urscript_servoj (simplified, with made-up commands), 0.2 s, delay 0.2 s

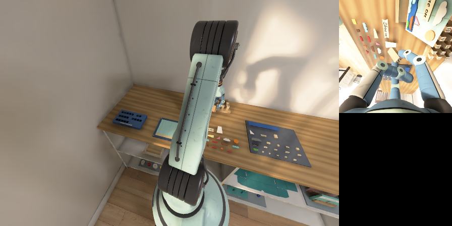R joints 98 32 96 -8 54 27, -119 -507 193, -19 5 -98, -48 -87 5, 26, tips 0 29 102, 16 7 150, -16 8 150. Torso joints 314. Base. Head -73 46. Camera -8 133 728, 20 -67 -72, -96 -28 0
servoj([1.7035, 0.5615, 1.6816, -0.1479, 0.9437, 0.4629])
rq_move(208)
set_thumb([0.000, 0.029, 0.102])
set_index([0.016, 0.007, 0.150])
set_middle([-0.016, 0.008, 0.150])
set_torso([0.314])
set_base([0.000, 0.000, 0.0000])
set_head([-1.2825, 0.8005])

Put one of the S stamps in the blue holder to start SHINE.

servoj([1.6381, 0.5735, 1.8296, 0.0532, 0.9495, 0.0185])
rq_move(235)
set_thumb([0.000, 0.028, 0.102])
set_index([0.012, 0.006, 0.149])
set_middle([-0.011, 0.007, 0.149])
set_head([-1.2813, 0.7997])
